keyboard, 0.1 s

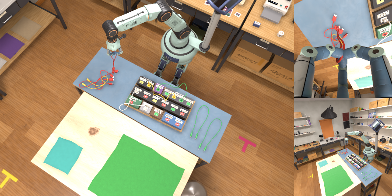R -190 1296 859, 0 100 1, 16 1 -99, 0, tips 0 -6 133, 5 4 132, -6 3 133. Base. Camera 1626, 2 92 38, 100 -2 0

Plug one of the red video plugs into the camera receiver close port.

> s13 e4
